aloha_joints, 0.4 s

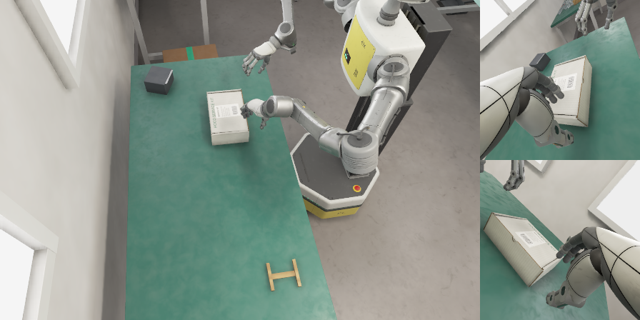R joints 47 77 -87 142 -17 -55 95, 505 -184 153, 38 14 -91, 84 36 41, 66, tips 12 10 134, 25 92 136, 7 92 135, -11 93 132. L joints 78 72 -89 130 61 -33 31, 558 133 185, 4 -6 -100, -53 85 -7, 64, tips 12 -11 135, 25 -91 136, 7 -91 136, -11 -92 131. Torso joints 693. Base. Camera 785 1025 1296, -10 -53 -84, -99 16 1
[1.354, 1.249, -1.560, 2.277, 1.065, -0.576, 0.546, 0.62, 0.012, -0.011, 0.135, 0.025, -0.091, 0.136, 0.007, -0.091, 0.136, -0.011, -0.092, 0.131, 0.822, 1.337, -1.521, 2.472, -0.297, -0.953, 1.661, 0.64, 0.012, 0.010, 0.134, 0.025, 0.092, 0.136, 0.007, 0.092, 0.135, -0.011, 0.093, 0.132, 0.693, 0.000, 0.000, 0.000]

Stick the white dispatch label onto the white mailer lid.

[1.296, 1.366, -1.521, 2.341, 0.995, -0.577, 0.646, 0.64, 0.012, -0.010, 0.135, 0.025, -0.092, 0.136, 0.007, -0.092, 0.136, -0.011, -0.092, 0.131, 0.891, 1.520, -1.502, 2.469, -0.138, -0.678, 1.594, 0.64, 0.012, 0.010, 0.134, 0.025, 0.091, 0.136, 0.007, 0.092, 0.135, -0.011, 0.092, 0.132, 0.693, 0.000, 0.000, 0.000]
